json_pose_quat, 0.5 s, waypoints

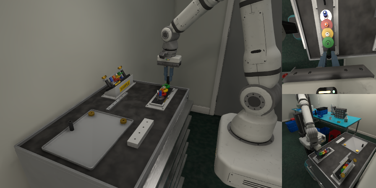R 447 -167 76, 0 0 -100, 100 -2 0, 15. Base. Camera 207 726 457, 36 -81 -46, -92 -40 -2
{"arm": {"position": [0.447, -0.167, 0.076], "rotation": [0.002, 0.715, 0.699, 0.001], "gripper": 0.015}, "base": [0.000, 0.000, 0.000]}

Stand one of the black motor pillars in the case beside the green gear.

{"arm": {"position": [0.447, -0.167, 0.063], "gripper": 0.000}}
